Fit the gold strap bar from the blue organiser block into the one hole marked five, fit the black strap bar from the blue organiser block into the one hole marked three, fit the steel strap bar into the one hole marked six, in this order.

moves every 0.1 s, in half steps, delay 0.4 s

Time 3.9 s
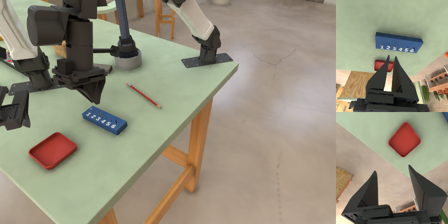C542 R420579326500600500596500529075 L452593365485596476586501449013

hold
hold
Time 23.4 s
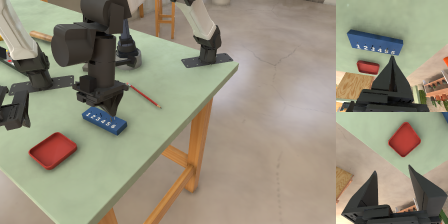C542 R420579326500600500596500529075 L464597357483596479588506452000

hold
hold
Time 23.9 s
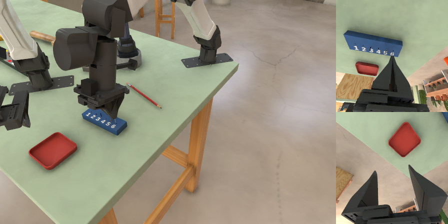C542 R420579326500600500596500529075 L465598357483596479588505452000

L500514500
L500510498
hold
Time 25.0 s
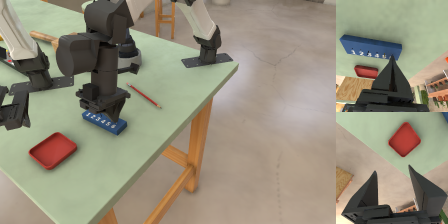C542 R420579326500600500596500529075 L465602357483596479587505451000

hold
L500506498500502500513
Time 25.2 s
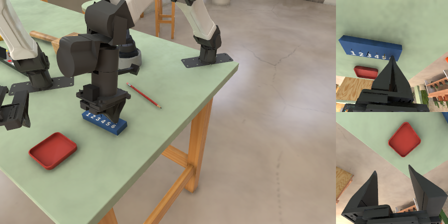C542 R420579326500600500596500529075 L465602357482596479587505451000

hold
hold
hold
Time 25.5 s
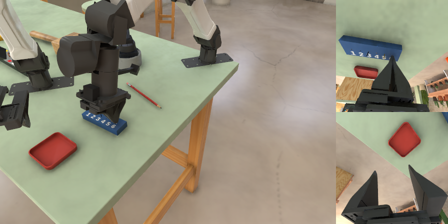C542 R420579326500600500596500529075 L466602357482596479587505451000

hold
L500496500
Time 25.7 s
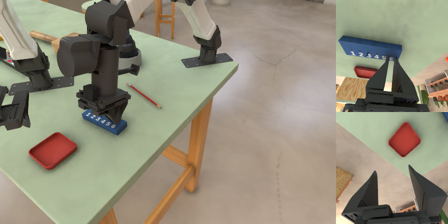C542 R420579326500600500596500529075 L466603357482596479587505450013

L500484500
L500468500
L498454502500502500524
L501442506
L506434511500500500540
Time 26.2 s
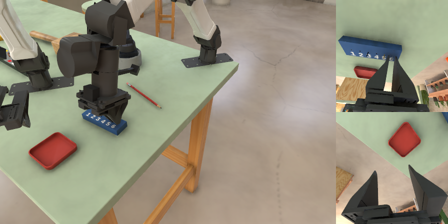C542 R420579326500600500596500529075 L466602357482596479587505450013

L511436514500500502527
L513444516500500502516
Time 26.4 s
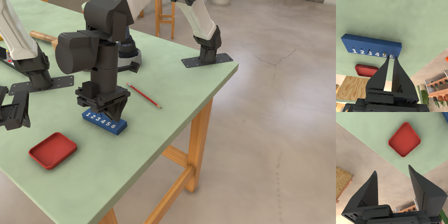C542 R420579326500600500596500529075 L465599357482596479587505450013

L509458514
L508470511
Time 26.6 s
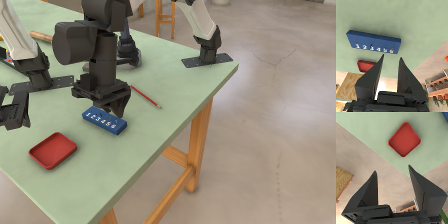C542 R420579326500600500596500529075 L465595357482596479586505450037

hold
hold
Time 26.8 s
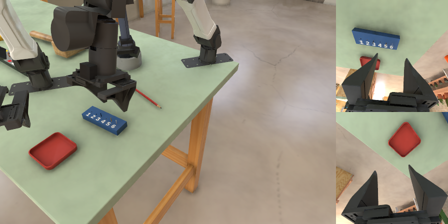C542 R420579326500600500596500529075 L467588358482596479587505450074

hold
hold
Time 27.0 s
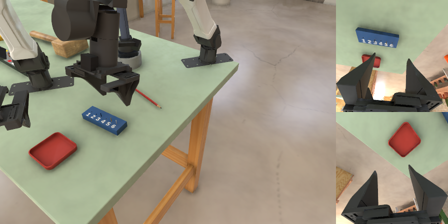C542 R420579326500600500596500529075 L468585360482596480586506450075

L500494502
hold
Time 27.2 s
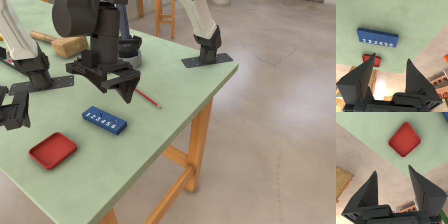C542 R420579326500600500596500529075 L468584360482596480587506450075

hold
hold
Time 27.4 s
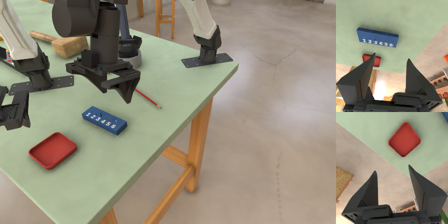C542 R420579326500600500596500529075 L468584360482596480587506450075

hold
hold
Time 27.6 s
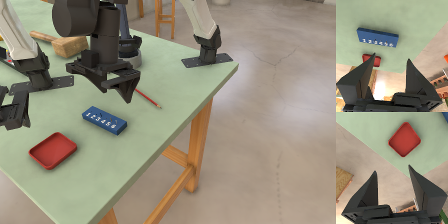C542 R420579326500600500596500529075 L468584360482596480587506450075

hold
hold
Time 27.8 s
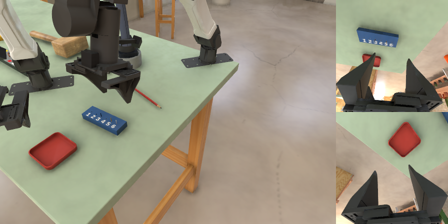C542 R420579326500600500596500529075 L468584360482596480587506450075

done
